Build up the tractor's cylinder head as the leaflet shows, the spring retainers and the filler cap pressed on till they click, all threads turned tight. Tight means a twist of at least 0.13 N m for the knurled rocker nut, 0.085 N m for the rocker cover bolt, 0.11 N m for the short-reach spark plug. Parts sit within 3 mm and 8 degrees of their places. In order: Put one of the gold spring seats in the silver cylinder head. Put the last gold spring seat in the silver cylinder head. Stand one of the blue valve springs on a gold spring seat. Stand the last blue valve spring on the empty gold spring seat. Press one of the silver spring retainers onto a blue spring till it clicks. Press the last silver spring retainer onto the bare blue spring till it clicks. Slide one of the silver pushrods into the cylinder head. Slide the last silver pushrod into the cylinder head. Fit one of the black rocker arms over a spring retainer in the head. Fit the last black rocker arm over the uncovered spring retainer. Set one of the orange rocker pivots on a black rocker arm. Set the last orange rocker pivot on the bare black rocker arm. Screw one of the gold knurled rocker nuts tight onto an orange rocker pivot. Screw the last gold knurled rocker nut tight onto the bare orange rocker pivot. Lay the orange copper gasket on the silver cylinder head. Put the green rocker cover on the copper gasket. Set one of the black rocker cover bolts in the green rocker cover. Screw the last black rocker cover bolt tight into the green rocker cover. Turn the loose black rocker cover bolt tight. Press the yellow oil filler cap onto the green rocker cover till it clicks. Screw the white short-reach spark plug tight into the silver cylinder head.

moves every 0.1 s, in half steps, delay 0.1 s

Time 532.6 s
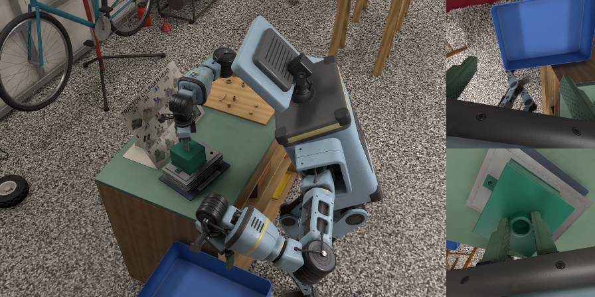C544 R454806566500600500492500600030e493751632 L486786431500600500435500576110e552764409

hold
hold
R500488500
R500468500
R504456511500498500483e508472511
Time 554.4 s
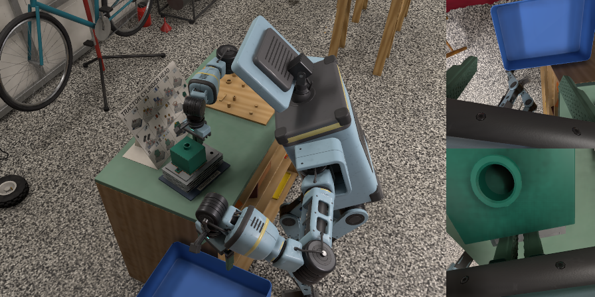C544 R465821578500600500424500565009e497759648 L486786431500600500435500576110e552764409

hold
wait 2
R500502500
R502506501
R502512501
R499516502
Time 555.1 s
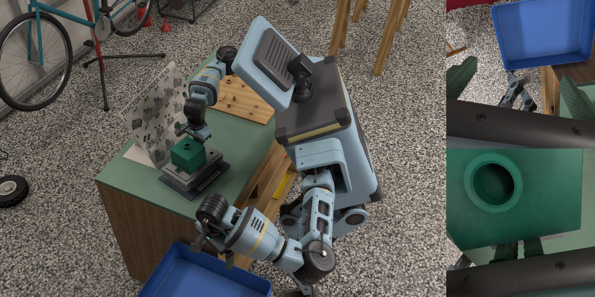C544 R465822578500600500424500565009e497760648 L486786431500600500435500576110e552764409

R499518502
R500518500
hold
hold
hold
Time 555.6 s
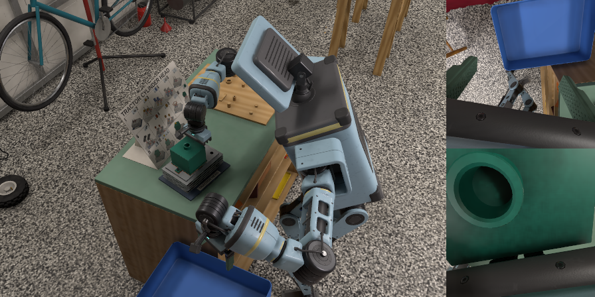C544 R465825578500600500424500565008e496762648 L486786431500600500435500576110e552764409

R499500502500500500510
R500500500500500500504
hold
hold
R502500501499496502500
R501500503496490503500e504496511
